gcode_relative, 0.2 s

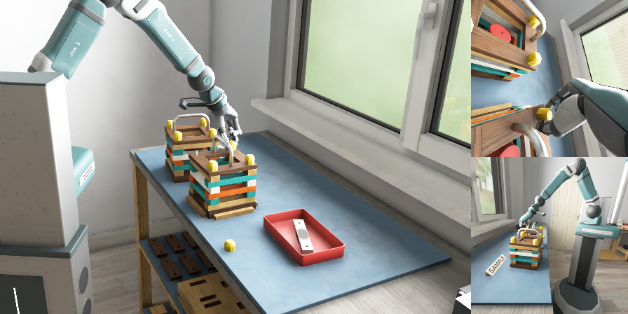R 373 -448 174, -25 -25 -94, 89 -45 -12, 17, tips 15 24 125, 15 68 126, 7 44 74. Base. Camera -1036 -507 714, 92 3 -38, 4 -100 3

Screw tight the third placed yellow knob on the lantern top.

G91 G1 X-1.3 Y-1.4 Z0.3 A5.6 B-3.2 C-10.7 S0.0
M100 (thumb) 0.0 0.9 0.0
M100 (index) -0.1 2.4 0.2
